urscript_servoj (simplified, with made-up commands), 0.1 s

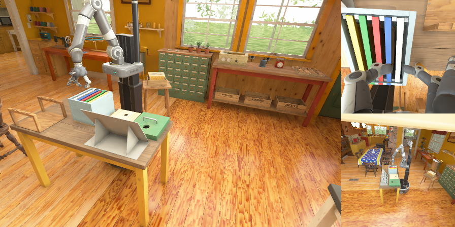R joints 19 14 12 138 -13 33 68, 405 -39 264, 0 1 -100, 20 -98 -1, 25, tips 0 -25 158, 30 124 157, 0 23 160, -30 124 157. Torso joints 864. Base. Camera 1236 1311 844, -75 -44 -49, -53 85 4
servoj([0.3252, 0.2384, 0.2168, 2.4151, -0.2321, 0.5790, 1.1845])
rq_move(213)
set_thumb([0.000, -0.025, 0.158])
set_index([0.030, 0.124, 0.157])
set_middle([0.000, 0.023, 0.160])
set_ring([-0.030, 0.124, 0.157])
set_torso([0.864])
set_base([0.000, 0.000, 0.0000])

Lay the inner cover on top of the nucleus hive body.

servoj([0.3273, 0.2327, 0.2183, 2.4115, -0.2308, 0.5927, 1.1759])
set_index([0.030, 0.124, 0.158])
set_middle([0.000, 0.022, 0.160])
set_ring([-0.030, 0.124, 0.158])
